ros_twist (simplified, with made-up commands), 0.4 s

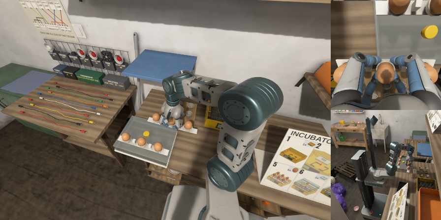R 426 285 973, 0 -1 -100, 71 71 -1, 38, tips 0 -29 156, 28 0 156, 0 27 156, -28 0 156. Base. Head 18 48. Camera 15 188 1547, 64 21 -74, 31 -95 0

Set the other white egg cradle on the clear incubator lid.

twist: {linear: {x: -0.050, y: 0.213, z: -0.014}, angular: {x: 0.01, y: 0.01, z: 0.02}}
gripper: {position: 0.023}
thumb: {thumb_x: 0.000, thumb_y: 0.000, thumb_z: 0.000}
index: {index_x: 0.000, index_y: 0.000, index_z: 0.000}
middle: {middle_x: 0.000, middle_y: 0.000, middle_z: 0.000}
ring: {ring_x: 0.000, ring_y: 0.000, ring_z: 0.000}
cmd_vel: {linear: {x: 0.000, y: 0.000}, angular: {z: 0.000}}
head: {pan: 0.00, tilt: 0.00}
